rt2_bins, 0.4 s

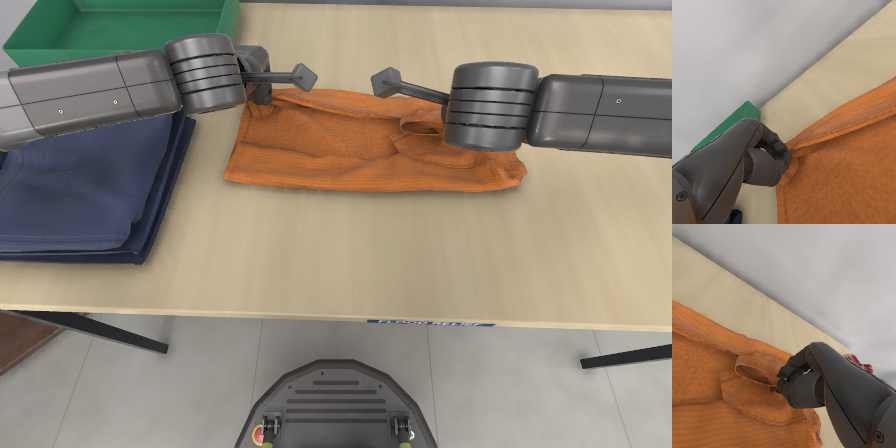R 525 -176 53, 20 -8 -98, 90 -37 21, 0, tips 16 50 121, 21 57 126, 4 53 124, -13 49 122, -27 51 109. L 610 124 33, 24 0 -97, -97 1 -24, 0, tips 15 -50 120, 19 -56 125, 3 -54 125, -12 -49 122, -28 -52 110. Base. Head 0 52. Camera 154 0 435, 47 0 -88, 0 -100 0

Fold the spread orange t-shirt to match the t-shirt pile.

0 127 128 128 128 128 128 255 128 128 128 128 128 128 128 128 128 128 128 128 128 128 128 127 128 129 128 128 128 255 128 128 128 128 128 128 128 128 128 128 128 128 128 128 128 128 128 128 128 128
